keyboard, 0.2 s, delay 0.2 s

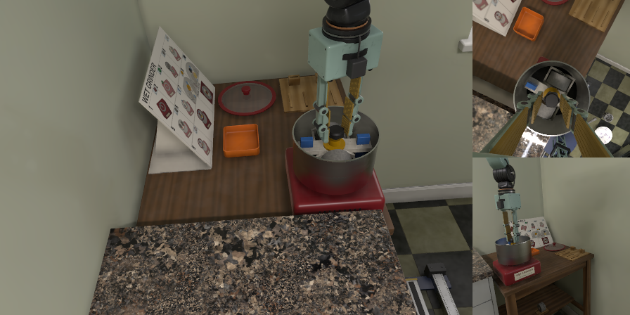R 171 619 726, -1 100 0, 94 1 33, 48. Camera 850, -7 69 72, 100 10 0

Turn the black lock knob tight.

> x23
